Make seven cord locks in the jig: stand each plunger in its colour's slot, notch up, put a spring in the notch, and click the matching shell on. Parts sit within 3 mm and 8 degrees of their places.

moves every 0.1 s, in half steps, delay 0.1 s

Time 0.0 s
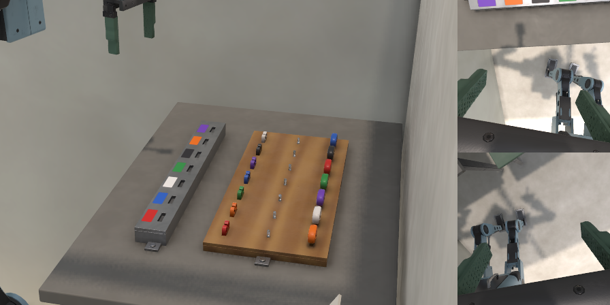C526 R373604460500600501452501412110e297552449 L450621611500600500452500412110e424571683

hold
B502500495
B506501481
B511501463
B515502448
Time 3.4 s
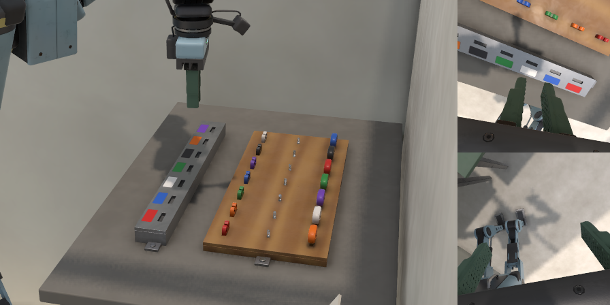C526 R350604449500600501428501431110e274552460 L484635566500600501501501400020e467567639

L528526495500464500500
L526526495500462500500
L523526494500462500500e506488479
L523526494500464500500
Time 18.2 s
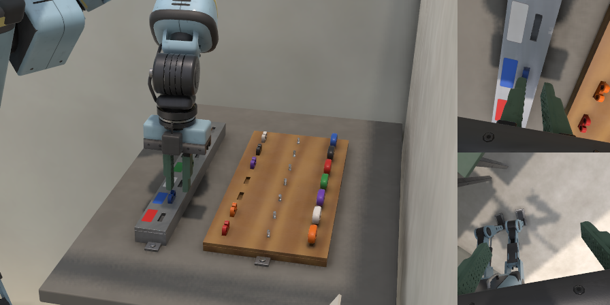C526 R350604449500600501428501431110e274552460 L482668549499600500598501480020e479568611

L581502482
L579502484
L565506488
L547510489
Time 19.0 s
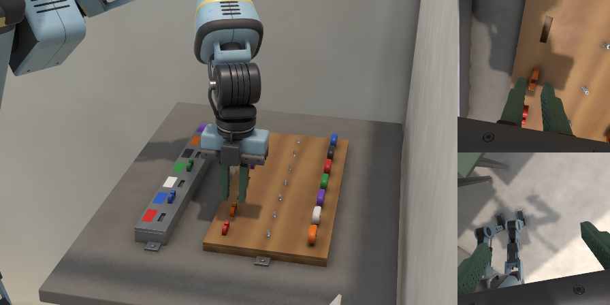C526 R350604449500600501428501431110e274552460 L501671544499600500598501480020e483574605

hold
L500502500
hold
hold
L498510500
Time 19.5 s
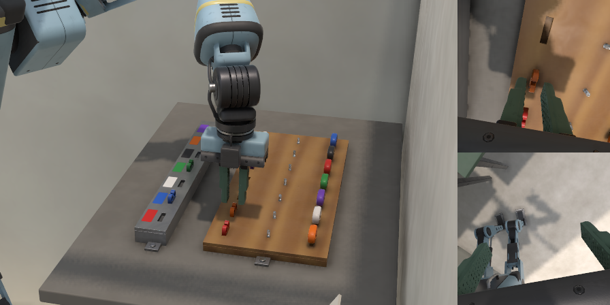C526 R350604449500600501428501431110e274552460 L501672544499600500598501480020e483574605

L498520500
L500522500
L502518500
L500512500
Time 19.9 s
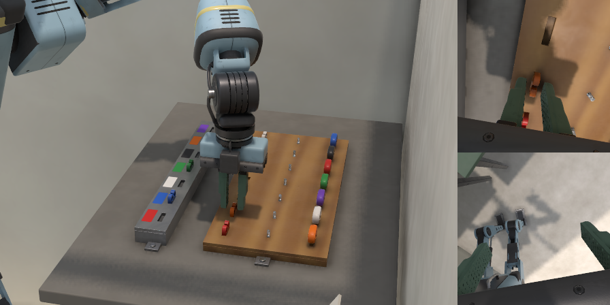C526 R350604449500600501428501431110e274552460 L501676544499600500598501480020e484576604

hold
hold
L500500500500500500480
hold
hold
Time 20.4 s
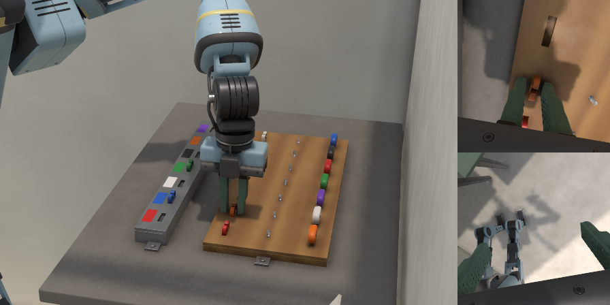C526 R350604449500600501428501431110e274552460 L501677544499600500598501480007e484576604

hold
L500498500
L500488500
L498474502
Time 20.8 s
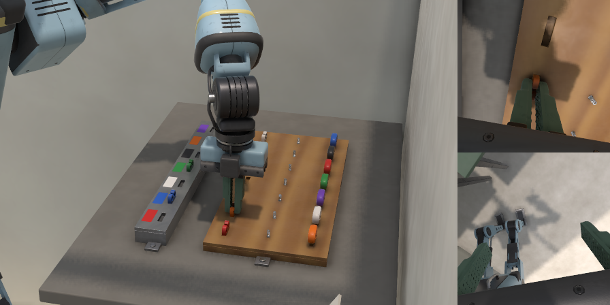C526 R350604449500600501428501431110e274552460 L501676544499600500598501480007e483576604

L496456517
L494448537
L487460568
L481480594
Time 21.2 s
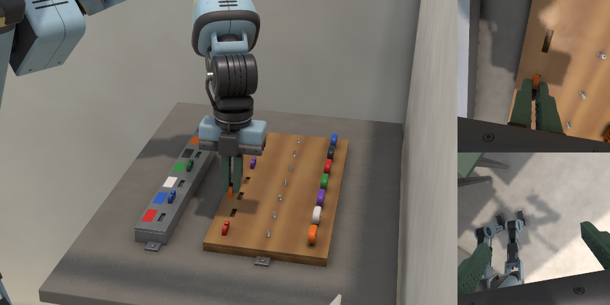C526 R350604449500600501428501431110e274552460 L500666552499600499598500480007e480572616

L478494605502500500500
L480500600e466550622
L482502586
L483502572e465530572
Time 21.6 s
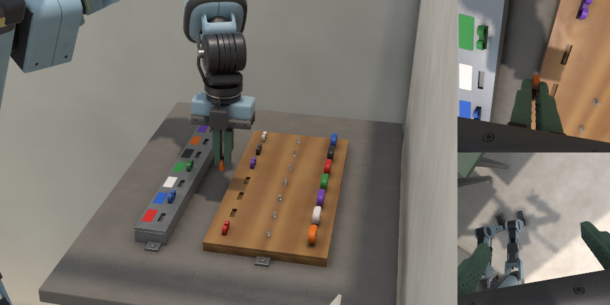C526 R350604449501600501428501431110e274553460 L495666573500600499598500480007e473581641

L486500564e462478542
L485500570e456436520
L484500586e444422520
L481498598e436430524
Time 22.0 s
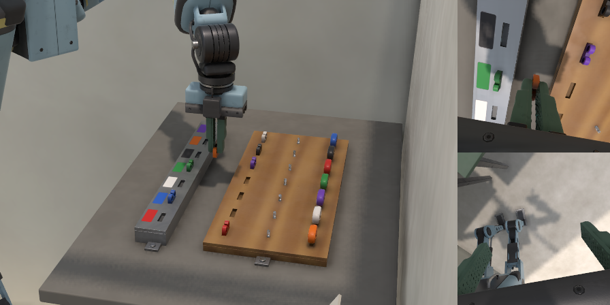C526 R350604449501600501428501431110e274553460 L492666589500600500598500480007e463571648

L478500607
L480504602
L482514584
L488522559
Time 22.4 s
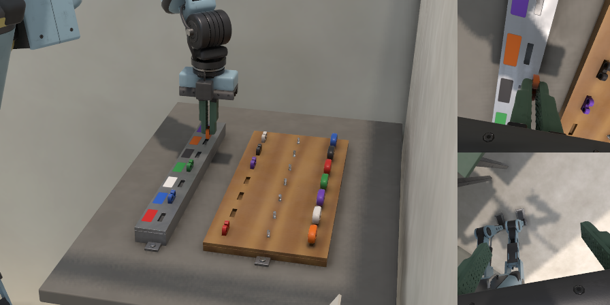C526 R350604449501600501428501431110e274552460 L488667609500600499598500480007e450561653

L493522531
L499518508
L500512500
L500506500500502500500
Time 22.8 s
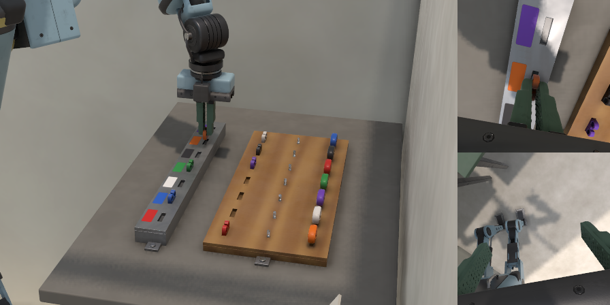C526 R350604449500600501428501431110e274552460 L487671613500600500598500480007e450562653

hold
hold
L500502498
L500506498
L500510498
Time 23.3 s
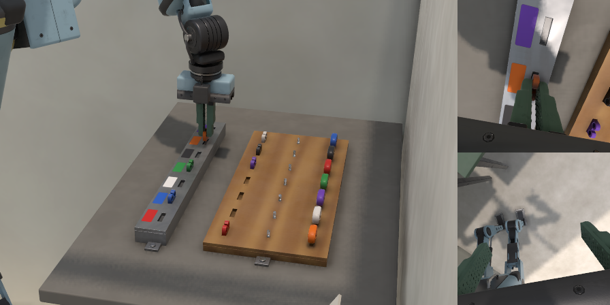C526 R350604449500600501428501431110e274552460 L487672613500600500598500479007e451562653

L500510500
L500510500
L500510500
hold
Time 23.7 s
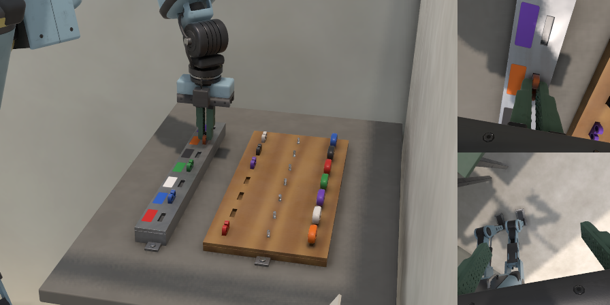C526 R350604449500600501428501431110e274552460 L487674613500600500598500479007e452564653

hold
L500500500500500500513
hold
hold
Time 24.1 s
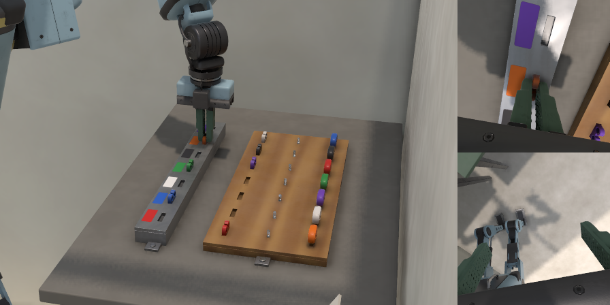C526 R350604449500600501428501431110e274552460 L487674613500600500598500479014e452564653

hold
L500498500
L500486500
L504472500
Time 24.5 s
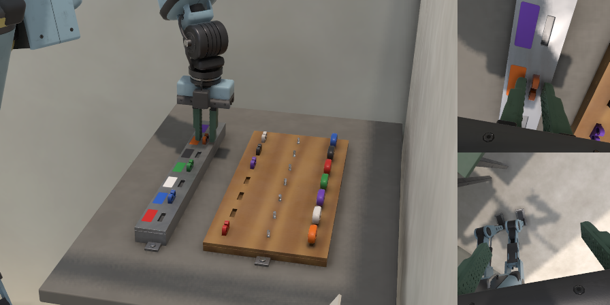C526 R350604449500600501428501431110e274552460 L487673613500600500598500479020e452563653

L522472496
L543480490
L565492486
L579498482
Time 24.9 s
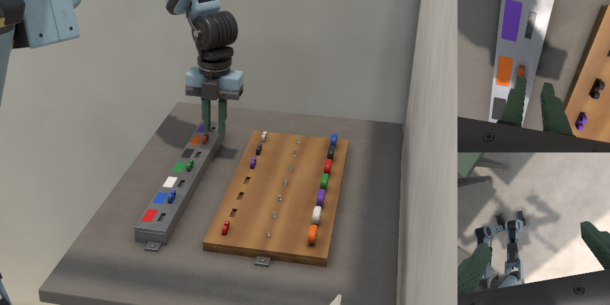C526 R350604449500600501428501431110e274552460 L496668611500600500598500479020e453565653

L581502482500498500500
L579502482
L565506486
L547510489
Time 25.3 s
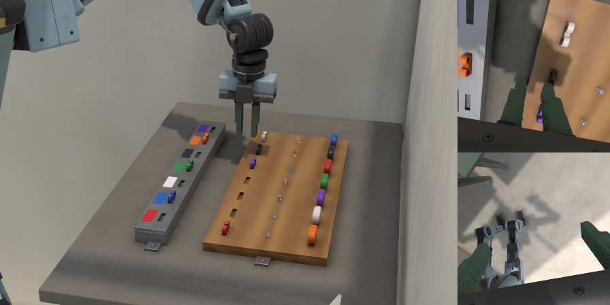C526 R350604449500600501428501431110e274552460 L513669607499600499598501480020e462576652

L524514496
L508516499
L502512500
hold
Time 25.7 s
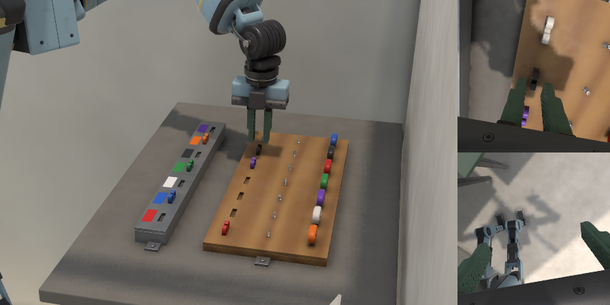C526 R350604449500600501428501431110e274552460 L515672607499600499598500480020e464581652

hold
L498502500
hold
L500500500
L500500500
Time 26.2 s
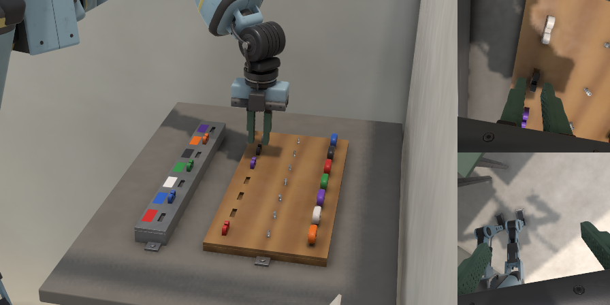C526 R350604449500600501428501431110e274552460 L515672607500600499598500480020e464581652

L500510500
L500520500
L500522500
L500518500
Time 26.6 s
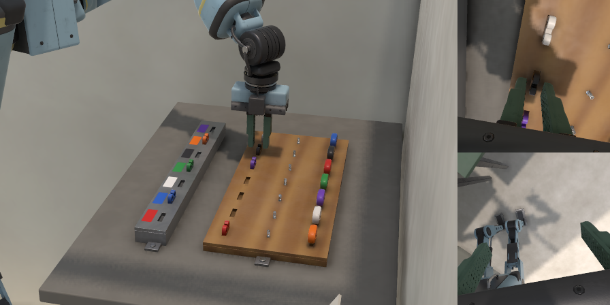C526 R350604449500600501428501431110e274552460 L515676607500600499598500480020e465583651

L500512500
hold
hold
L500500500500500500480
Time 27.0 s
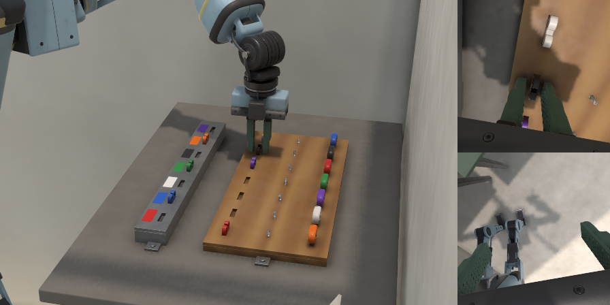C526 R350604449500600501428501431110e274552460 L515677607500600499598500480020e466584651

hold
hold
hold
L500498500
L500488500
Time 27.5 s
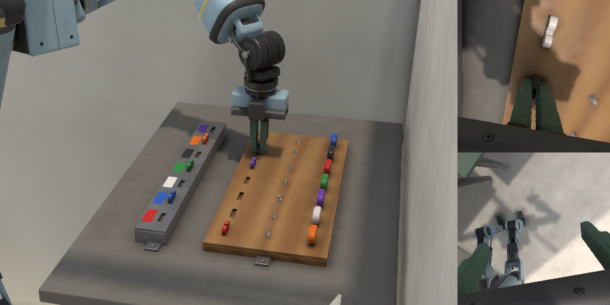C526 R350604449500600501428501431110e274552460 L515677607500600500598500480007e466583651

L498474498
L485458495
L467450491
L436460480
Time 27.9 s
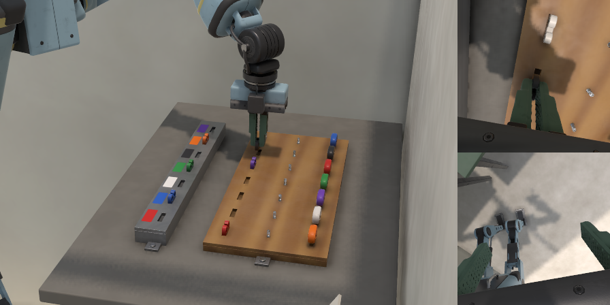C526 R350604449500600501428501431110e274552460 L512669606500600500598500480007e463576652

L411478473
L401492470
L403500471
L419512476
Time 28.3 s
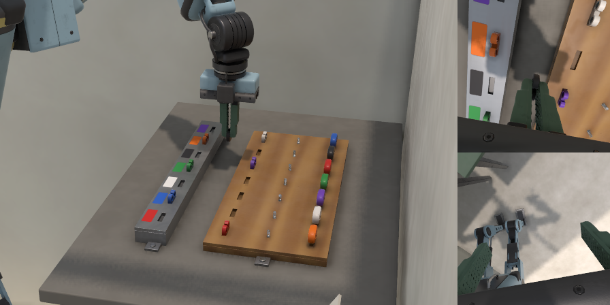C526 R350604449500600501428501431110e274552460 L494666600500600500598500480007e457566651

L442520482
L469522491
L490520497
L500514500
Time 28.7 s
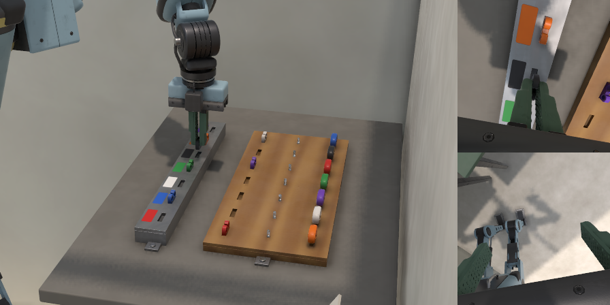C526 R350604449500600501428501431110e274552460 L484670597500600500598500480007e458566650

L502506500
hold
hold
hold
L500504500
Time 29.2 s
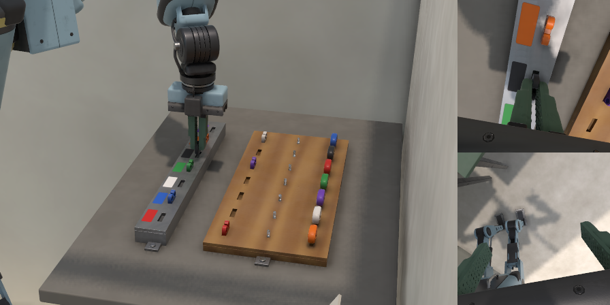C526 R350604449500600501428501431110e274552460 L484671597500600500598500480007e458567650

L500510500
L500510500
L500510500
L500510500
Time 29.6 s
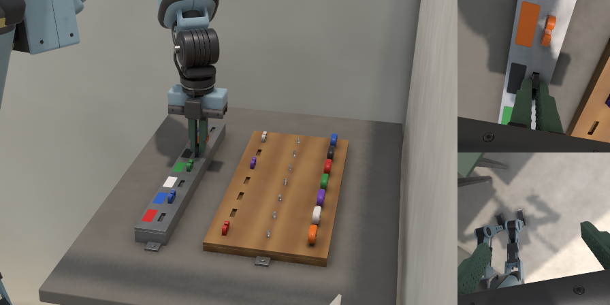C526 R350604449500600501428501431110e274552460 L484673597500600500598500480007e459568650

L500510500
hold
hold
L500504500500500500513
hold
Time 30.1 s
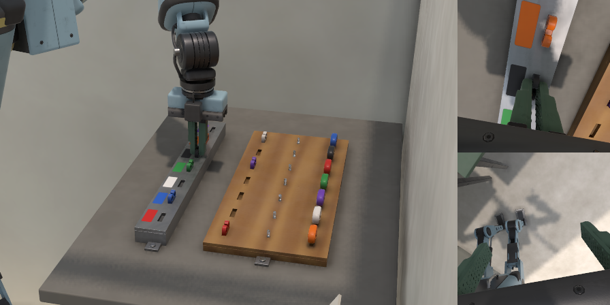C526 R350604449500600501428501431110e274552460 L484674597500600500598500480007e460569650

hold
L500500500
L500496500
L500484500
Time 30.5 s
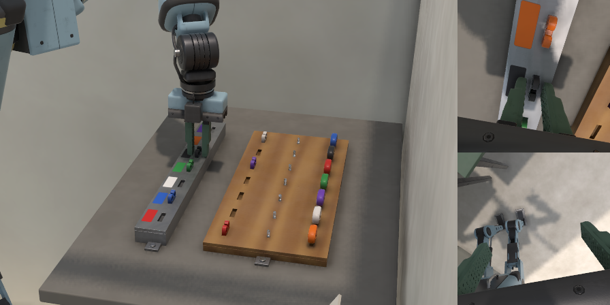C526 R350604449500600501428501431110e274552460 L484674597500600500598500480020e460569650

L504472500
L522470496
L543478492
L565490486
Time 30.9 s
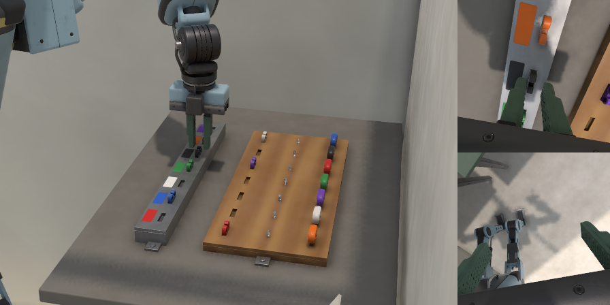C526 R350604449501600501428501431110e274552460 L488669596500600500598500480020e459568650

L579498482
L583500482
L579502482
L565506486
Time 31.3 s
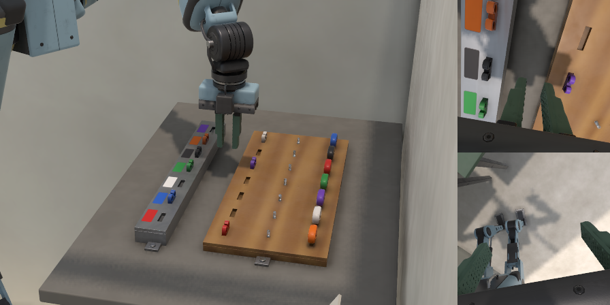C526 R350604449500600501428501431110e274552460 L505668592499600500598501480020e466579649

L547512491
L524514496
L508516497
L502510500
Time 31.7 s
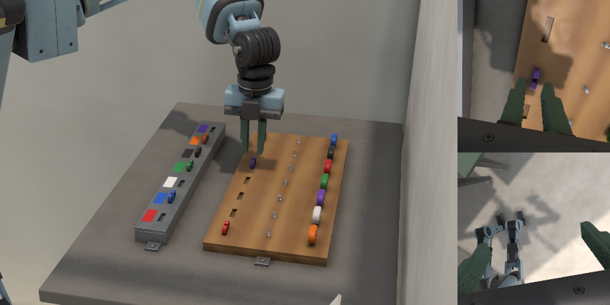C526 R350604449500600501428501431110e274552460 L512671591499600500598501480020e470587648

L500506500
hold
hold
hold
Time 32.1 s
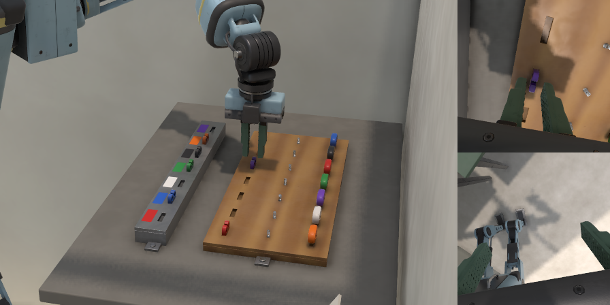C526 R350604449500600501428501431110e274552460 L512672591500600500598500480020e470587648

L500512500
L498522500
L498522500
L500516500
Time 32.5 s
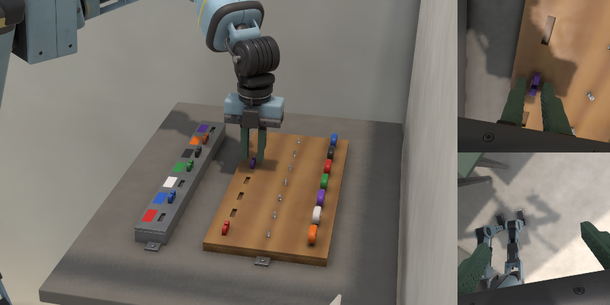C526 R350604449500600501428501431110e274552460 L511676591500600500598500480020e470589648

L500510500
L500506500
hold
hold
